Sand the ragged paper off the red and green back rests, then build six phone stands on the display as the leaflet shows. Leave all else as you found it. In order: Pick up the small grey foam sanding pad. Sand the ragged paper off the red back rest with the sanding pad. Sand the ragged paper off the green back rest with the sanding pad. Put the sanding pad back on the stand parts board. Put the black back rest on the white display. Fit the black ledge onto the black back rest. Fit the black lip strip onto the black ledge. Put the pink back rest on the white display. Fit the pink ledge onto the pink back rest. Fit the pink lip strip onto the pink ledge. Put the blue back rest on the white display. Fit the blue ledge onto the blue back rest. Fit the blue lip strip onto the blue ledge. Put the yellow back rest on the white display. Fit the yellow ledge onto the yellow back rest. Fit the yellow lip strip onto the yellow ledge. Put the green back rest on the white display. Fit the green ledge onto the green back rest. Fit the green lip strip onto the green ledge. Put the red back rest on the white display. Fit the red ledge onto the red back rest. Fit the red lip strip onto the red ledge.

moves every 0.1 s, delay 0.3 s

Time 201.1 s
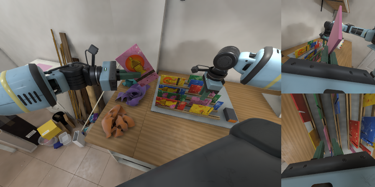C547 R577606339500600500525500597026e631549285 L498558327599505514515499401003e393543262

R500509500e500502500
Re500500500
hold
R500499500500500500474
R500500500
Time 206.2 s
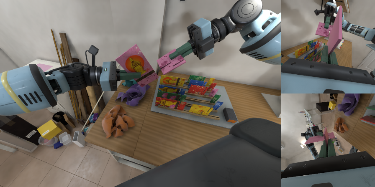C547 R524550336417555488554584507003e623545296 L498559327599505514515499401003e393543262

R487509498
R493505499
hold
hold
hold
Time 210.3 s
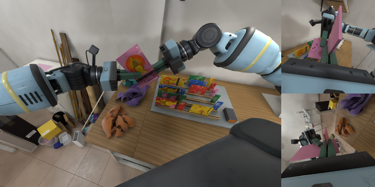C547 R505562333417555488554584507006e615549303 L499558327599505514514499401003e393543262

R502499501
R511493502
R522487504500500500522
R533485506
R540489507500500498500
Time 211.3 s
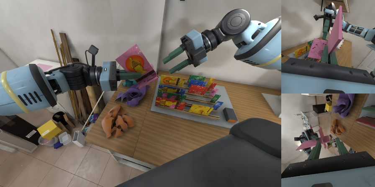C547 R528559338423564491563577505048e625545294 L498558327599505514515499401003e393543262

R547524512500506484500
R547523512500506484500
R547523513500506484500
R548523512500506484500
R548522512500506484500
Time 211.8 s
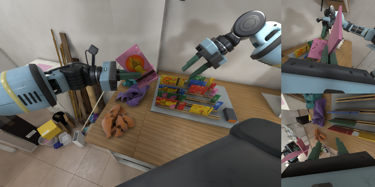C547 R554572345444583499583556496048e630544287 L498558327599505514515499401003e393543262

R547521512500506484500
R547521512500505484500
R548522512500505484500
R547521511500506485500
R543519510500507484500
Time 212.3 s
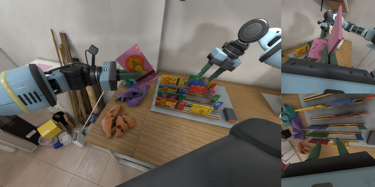C547 R580584351472596503595529486048e632544284 L498558327599505515515499401003e393543262

R537518509500506484500
R530519507500504489500
R523521506500502494500
R515522504500501497500
R507520502
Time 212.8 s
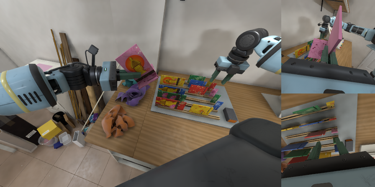C547 R603595357498600504597503476048e633546284 L498558327599505515515499401003e393543262

R502513500
hold
hold
hold
R500507500
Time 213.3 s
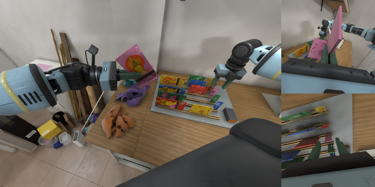C547 R607603358501600504597500475048e633547283 L498558327599505514515499401003e393543262

R500514499
R500517499
R501517500
R500516500
R500513500e500498501
R500508500
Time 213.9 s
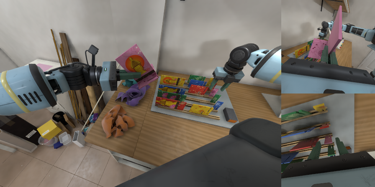C547 R607609357501600504597500475048e633548283 L498558327599505514515499401003e393543262

hold
hold
R500500500500501500460
R500500500500501500460
R500500500500500500461
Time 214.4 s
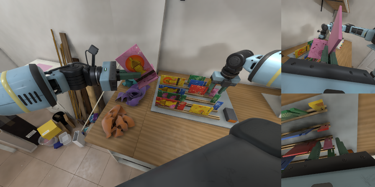C547 R607614357501600504597500475048e632548284 L498558327599505514515499401003e393543262

hold
hold
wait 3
R500490500
R500478500
R500467500
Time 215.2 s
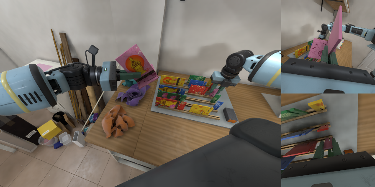C547 R607614357501600504597500474025e632548284 L498558327599505514515499401003e393543262

R500460500
R498455499
R494453497500499501500
R486459495500498504500
R479466492500497507500
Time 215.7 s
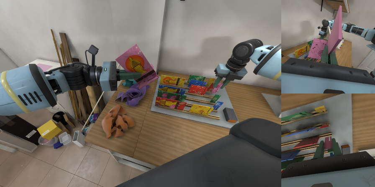C547 R607598357501600505597500474025e633545283 L498558327599505514515499401003e393543262

R472473489500496511500
R466477486500495515500
R461478485501494517500
R457478484501493518500
R456477483501493518500
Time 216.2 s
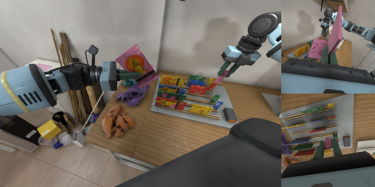C547 R596578353487599505597513480025e633543282 L498558327599505514515499401003e393543262

R456476482501494517500
R456476482501494517500
R457476482500494518500
R456476482500493518500
R456476482501493518500
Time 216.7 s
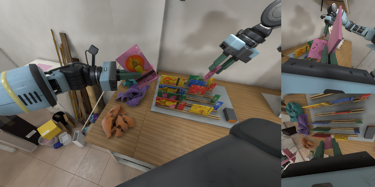C547 R572565343456590504589544492025e634542280 L498558327599505514515499401003e393543262

R457476482501494517500
R458475482501494517500
R461478484501494517500e498498503
R466482487501494517500e499498503
R469489489500496512500e497500506
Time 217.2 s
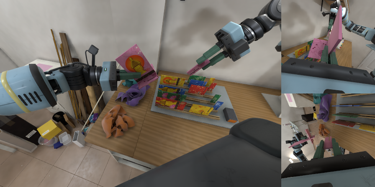C547 R548551333430571498571570503025e634542282 L498558327599505514515499401003e393543262

R471498492500498506500e495501511
R475504495
R480508496
R489506498
hold
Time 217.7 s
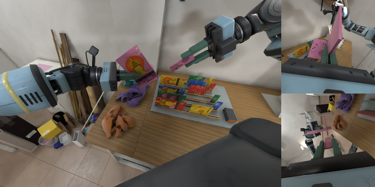C547 R530545327417555492554584508025e631542286 L498558327599505514515499401003e393543262

R500500500
hold
R499501500
R494504499
R489507498499500501500
R486509498
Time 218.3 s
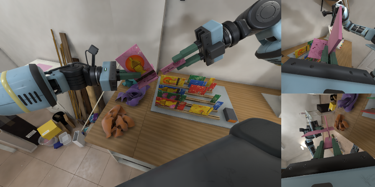C547 R526547326417555492554584508025e630542287 L498558327599505514515499401003e393543262

R485510498
R485509498
R488508498
R493505499
hold
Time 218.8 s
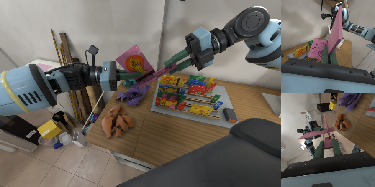C547 R519552325416554492554584508025e627544291 L498558327599505514515499401003e393543262

hold
hold
R495503499500501500500
R491506499
R489508499501501500500
R490506499 L500500500
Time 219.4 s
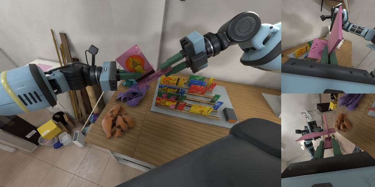C547 R517553325416554492553584507025e626544292 L498558327599505514515499401003e393543262

R494504499
R498501499
hold
hold
R494504499
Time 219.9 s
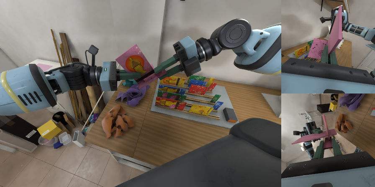C547 R512557324416554494554584507025e625545294 L498558327599505514515499401003e393543262

R488508499
R485509498
R487508498
R489507498
R491506499
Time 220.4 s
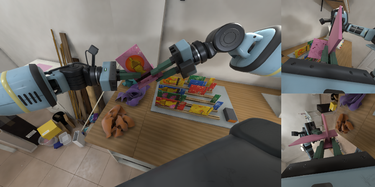C547 R508559324416554494554584507025e622546297 L498558327599505514515499401003e393543262

R495503500
R497501500
hold
hold
R500500500
